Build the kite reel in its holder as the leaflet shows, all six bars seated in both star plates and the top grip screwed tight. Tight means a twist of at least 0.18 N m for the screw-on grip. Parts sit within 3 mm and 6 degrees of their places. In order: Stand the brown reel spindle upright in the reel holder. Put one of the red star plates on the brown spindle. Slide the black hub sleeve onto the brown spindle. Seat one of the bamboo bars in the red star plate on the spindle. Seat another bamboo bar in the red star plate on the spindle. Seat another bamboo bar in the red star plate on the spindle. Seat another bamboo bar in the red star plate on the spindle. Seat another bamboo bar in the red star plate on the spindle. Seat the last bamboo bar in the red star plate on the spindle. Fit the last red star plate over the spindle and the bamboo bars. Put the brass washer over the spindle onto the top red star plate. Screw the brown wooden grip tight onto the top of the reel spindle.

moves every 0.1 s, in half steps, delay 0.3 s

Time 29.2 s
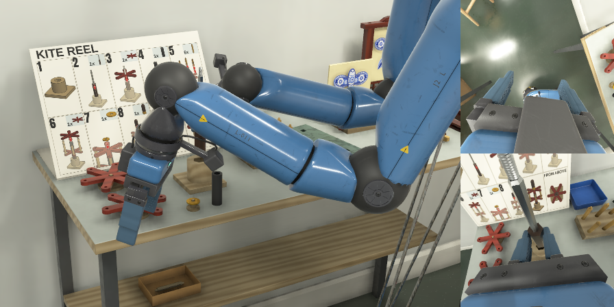C523 R485633600464561570589500546027e584610577 L465631488474597505519500598094e553605475

hold
R500500500
hold
hold
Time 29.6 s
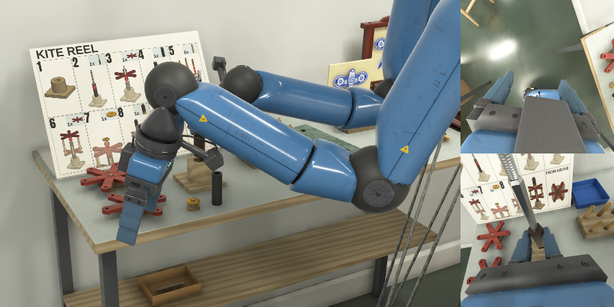C523 R485634600463562569588500547027e584610577 L465631488474597505519500598094e553605475

hold
R502502501502500501500
R502504501
R501506498
R501508498
R500510500
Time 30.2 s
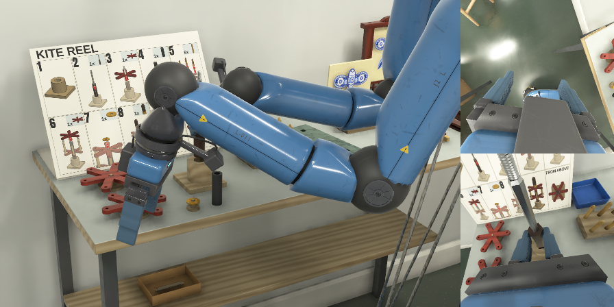C523 R485635600463561570588500547027e584610577 L465631488474597505519500598094e553605475

R502514501
R502520501
R500524500
R500530500
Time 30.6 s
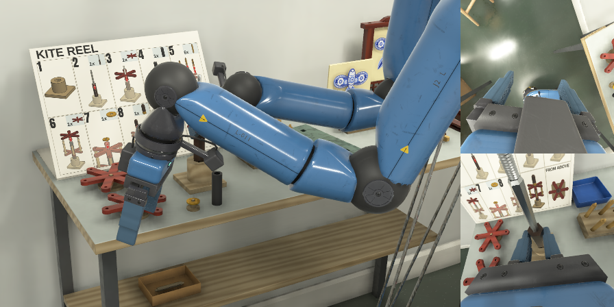C523 R485637600463561570588500547027e584610577 L465631488474597505519500598094e553605475

R500532500
R500528500
R502522501
R500514500
